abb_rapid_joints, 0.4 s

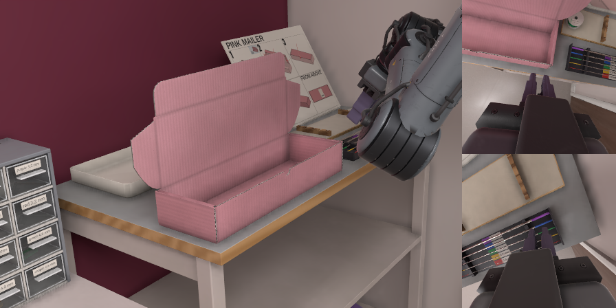R joints 16 2 28 95 25 -90 -35, 513 -481 75, 34 -7 -94, -31 -95 -4, 14. L joints 27 17 -66 118 4 -99 61, 422 -17 148, 56 -2 -83, -4 -100 0, 14. Torso joints 511. Base. Camera -98 1099 464, 58 -75 -31, -80 -60 -5
T_ROB_R: MoveAbsJ [15.6,1.7,28.1,95.2,25.1,-90.4,-35.3], vmax, fine, tool0;
T_ROB_R: g_MoveTo 14.0;
T_ROB_L: MoveAbsJ [27.2,17.0,-66.3,118.2,4.4,-98.7,61.2], vmax, fine, tool0;
T_ROB_L: g_MoveTo 14.1;
Set_torso [510.8];
Set_base [0.0,0.0,0.0];

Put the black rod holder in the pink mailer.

T_ROB_R: MoveAbsJ [21.7,-3.2,44.7,90.7,12.4,-84.2,-52.7], vmax, fine, tool0;
T_ROB_L: MoveAbsJ [27.3,14.8,-65.2,115.6,4.2,-98.2,59.8], vmax, fine, tool0;
Set_base [0.1,0.0,0.0];
